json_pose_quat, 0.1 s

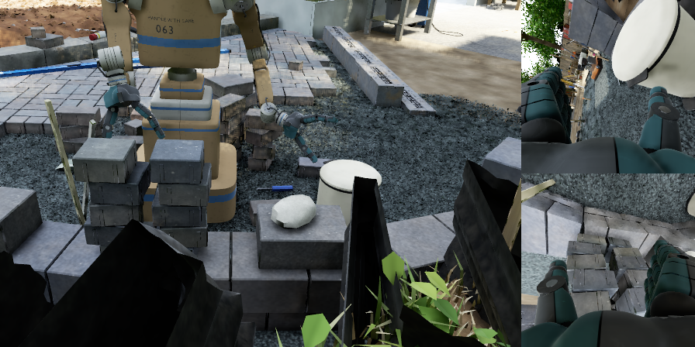R 551 -111 575, 28 24 -93, -22 96 18, 156, tips 0 -96 181, 43 93 184, 14 93 184, -14 93 184, -43 93 184. L 209 614 439, 44 86 -24, 25 -38 -89, 156, tips 0 97 180, 43 -93 183, 14 -93 183, -14 -93 183, -43 -93 183. Camera 1979 220 1218, -88 7 -47, 5 100 5
{"right": {"position": [0.551, -0.111, 0.575], "rotation": [0.154, -0.097, 0.977, 0.109], "gripper": 0.156, "thumb": [0.000, -0.096, 0.181], "index": [0.043, 0.093, 0.184], "middle": [0.014, 0.093, 0.184], "ring": [-0.014, 0.093, 0.184], "little": [-0.043, 0.093, 0.184]}, "left": {"position": [0.209, 0.614, 0.439], "rotation": [0.556, -0.788, 0.027, -0.262], "gripper": 0.156, "thumb": [0.000, 0.097, 0.180], "index": [0.043, -0.093, 0.183], "middle": [0.014, -0.093, 0.183], "ring": [-0.014, -0.093, 0.183], "little": [-0.043, -0.093, 0.183]}}

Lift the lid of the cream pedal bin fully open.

{"right": {"position": [0.551, -0.111, 0.559]}, "left": {"position": [0.211, 0.614, 0.422], "rotation": [0.555, -0.789, 0.027, -0.263]}}
